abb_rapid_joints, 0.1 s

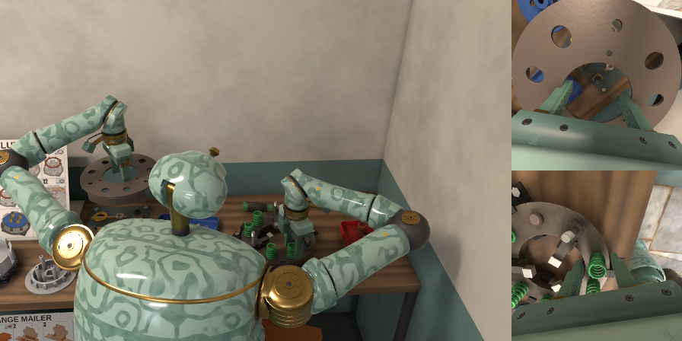R joints 124 51 -97 127 -112 107 92, 436 -192 76, 0 0 -100, -77 -64 0, 46. L joints 146 65 -105 109 -116 130 -43, 472 338 188, 0 0 -100, 64 77 0, 77. Torso joints 171. Base. Camera -564 -351 991, 81 22 -55, 27 -96 2
T_ROB_R: MoveAbsJ [123.8,50.9,-97.2,127.5,-112.2,106.8,91.8], vmax, fine, tool0;
T_ROB_R: g_MoveTo 45.5;
T_ROB_L: MoveAbsJ [145.6,64.7,-105.5,108.8,-115.6,130.4,-42.5], vmax, fine, tool0;
T_ROB_L: g_MoveTo 77.4;
Set_torso [171.0];
Set_base [0.0,0.0,0.0];

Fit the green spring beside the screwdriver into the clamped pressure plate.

T_ROB_R: MoveAbsJ [128.9,50.4,-94.8,125.1,-108.4,111.9,87.8], vmax, fine, tool0;
T_ROB_L: MoveAbsJ [146.2,64.5,-105.5,108.5,-115.6,131.0,-42.9], vmax, fine, tool0;
T_ROB_L: g_MoveTo 110.0;
Set_base [-0.1,0.2,0.0];
